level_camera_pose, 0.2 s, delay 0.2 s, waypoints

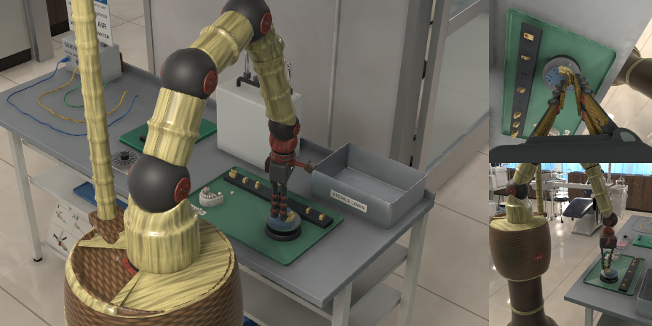R 103 1263 1712, -1 100 -1, -32 -1 -95, 17. Base. Camera 1355, 0 54 84, 100 0 0
R526816678499600499468499405017 B500500500

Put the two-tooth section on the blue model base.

R526818678499600500467499406009 B500499500
